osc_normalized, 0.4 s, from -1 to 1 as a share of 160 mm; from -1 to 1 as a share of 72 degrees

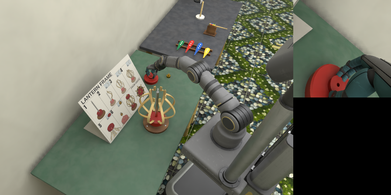R 683 -108 37, 0 0 -100, 100 0 0, 28, tips 13 18 104, 20 59 105, 5 59 105. Base. Camera -57 639 1066, 46 -44 -77, -69 -72 0

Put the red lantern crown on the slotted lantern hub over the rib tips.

[0.000, -0.003, 0.035, 0.000, 0.000, 0.000, 0.71, 0.011, 0.030, -0.007, 0.001, -0.016, -0.006, -0.003, -0.009, -0.002, 0.000, 0.000, 0.000]
